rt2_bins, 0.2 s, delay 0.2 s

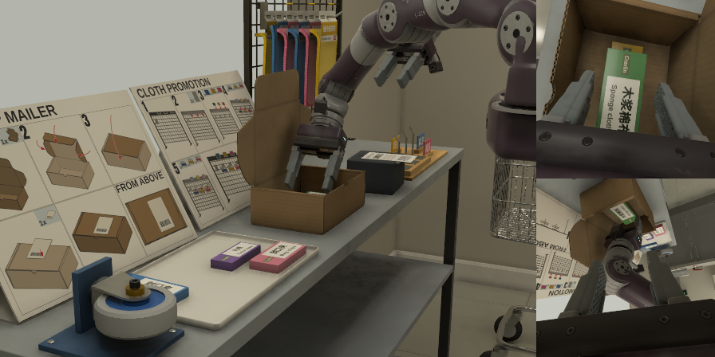R 418 -254 257, 23 73 -64, -95 31 1, 50. L 502 6 68, 2 61 -80, 100 -1 2, 71. Base. Camera -54 1307 415, 43 -87 -23, -90 -44 0

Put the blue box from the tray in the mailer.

0 128 128 128 128 128 128 120 127 170 134 107 130 93 62 128 128 128
